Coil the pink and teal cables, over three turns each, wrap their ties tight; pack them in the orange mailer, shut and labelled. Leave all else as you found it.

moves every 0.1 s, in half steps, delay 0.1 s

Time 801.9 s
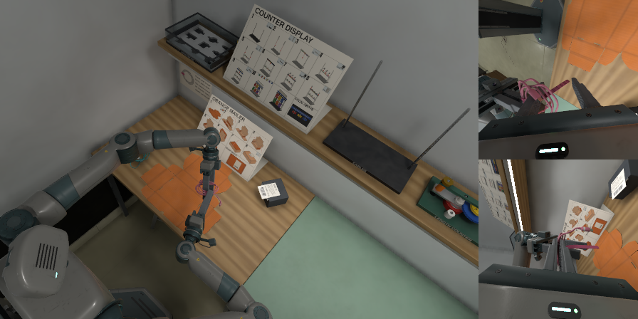C555 R502788409530500595500600500006e544792287 L500809415501583445526553581070e416753432

L495484506
L495470514
L496454524
L495446529
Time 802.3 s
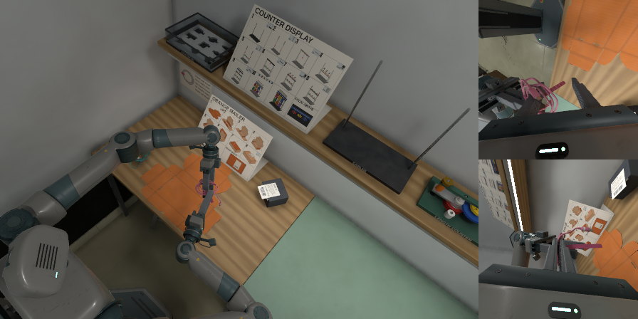C555 R502788409530500595500600500006e544792287 L500806416501583445526553581070e416752432

L494438535
L495430539
L495426542
L495426549502498496490
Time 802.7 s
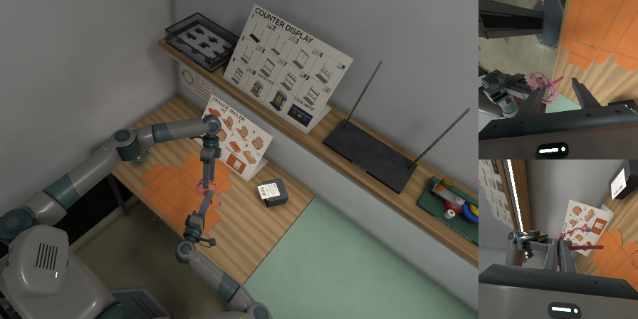C555 R502788409530500595500600500006e544792287 L499796423501583445526553581070e418747431

L492450562508492481500e471466518
L489474574515484463475
L484498571517480451500
L481508553514480443500
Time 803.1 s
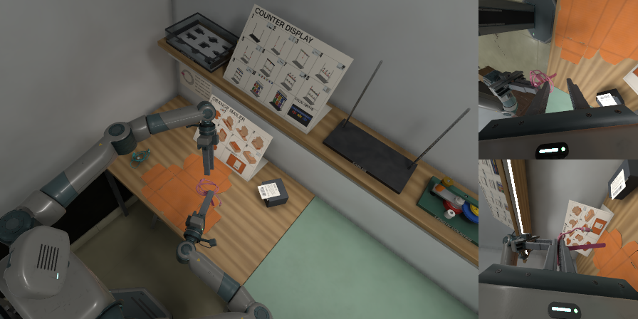C555 R503789408530500595500600500006e544792287 L499788434514585450527545585045e414741433

L482520532513480439500
L486540518508480433500
L490560510507480428495
L492576503505482422500e340640513
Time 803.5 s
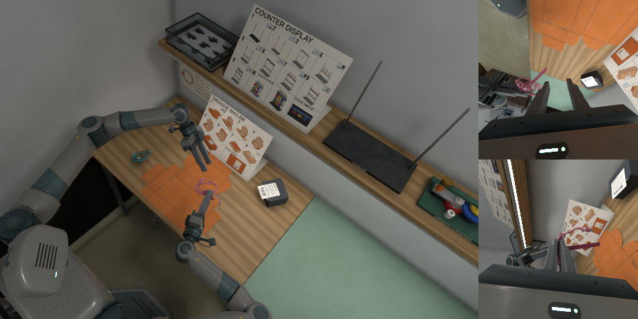C555 R502788409530500595500600500006e544792287 L497793440549577460530528591040e385750447

L492576496504484421500
L491568482503488422500
L488560469500492429500e404652458
L487548457498492436500e425648447
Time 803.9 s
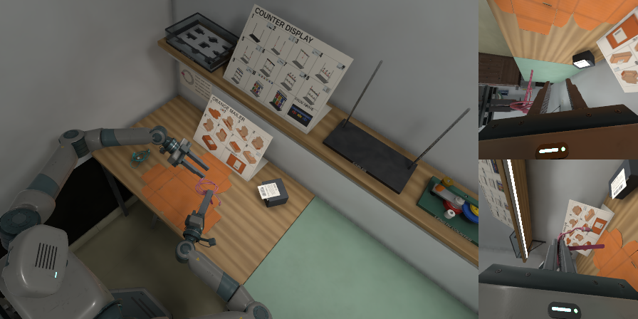C555 R502788409530500595500600500006e544792287 L496806439581547466532512594040e359774447

L485534451496494440500e443652433
L485522445491494443500
L486510430475494448500
L487502419459494454500
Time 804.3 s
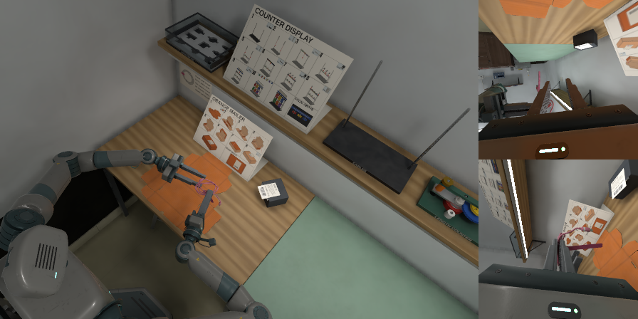C555 R502788409530500595500600500006e544792287 L493812432594516469531504595040e347799437

L490496432461496467500
hold
hold
hold
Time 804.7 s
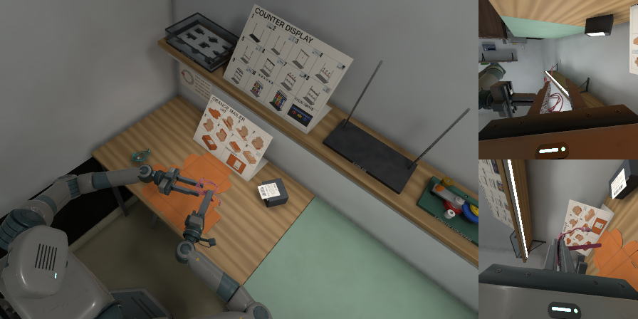C555 R502788409530500595500600500006e544792287 L492811422595493470530516594040e345821422

hold
hold
hold
hold
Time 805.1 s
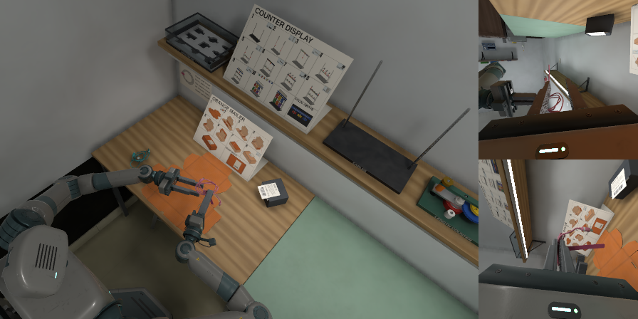C555 R502788409530500595500600500006e544792287 L492812422595493470531517594040e345821421

L500496497
hold
hold
hold
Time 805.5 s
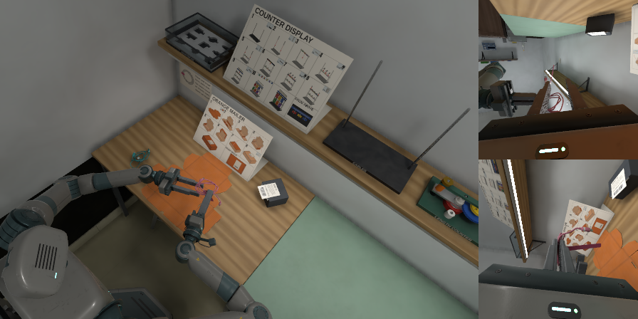C555 R502788409530500595500600500006e544792287 L492811422595493470531517594040e345821421

hold
hold
hold
hold
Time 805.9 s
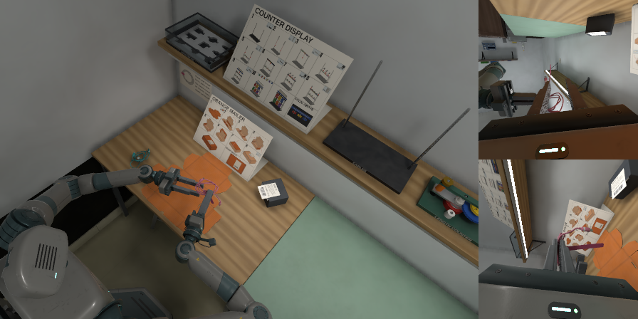C555 R502788409530500595500600500006e544792287 L492811422595493470531517594040e345821421

hold
hold
L513500477520498474500
L524502459539496452496e570602392
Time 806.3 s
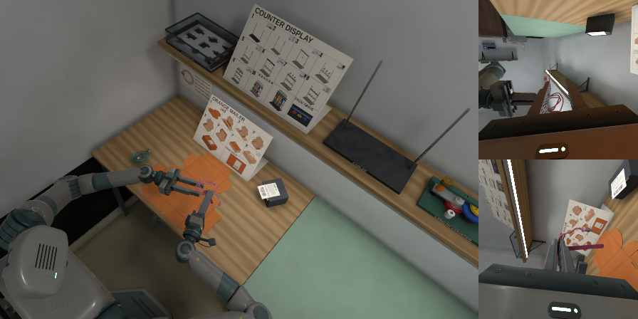C555 R502788409530500595500600500006e544792287 L492811422595492470531516594040e345821421

L532508447537496453500e578598389
L534504453522496473488e560554430
L536500462508498491500
L538496470502500499490
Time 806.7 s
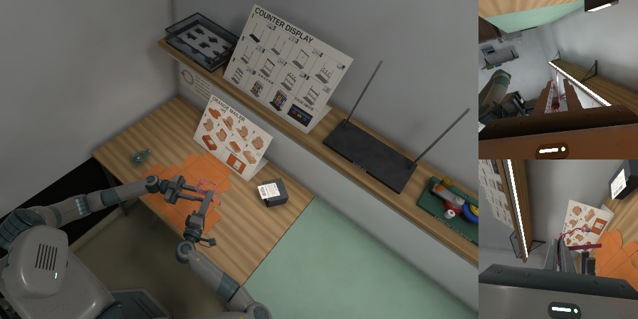C555 R502788409530500595500600500006e544792287 L498812414592476469530492595028e355835406

L534492481
L527490486500500500491
L518494491
L511496494500500500493
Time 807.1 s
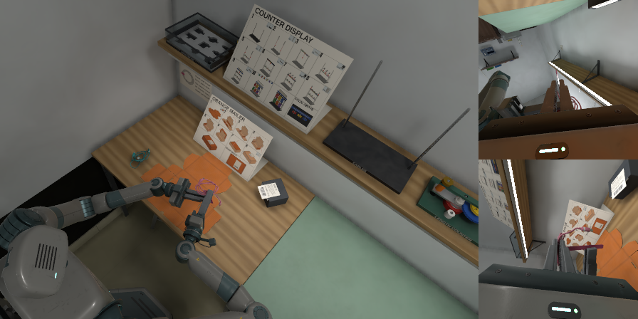C555 R502789409530500595500600500006e544792287 L503811411592476469530491595007e361836404

L505496496
hold
L499498498
hold
hold
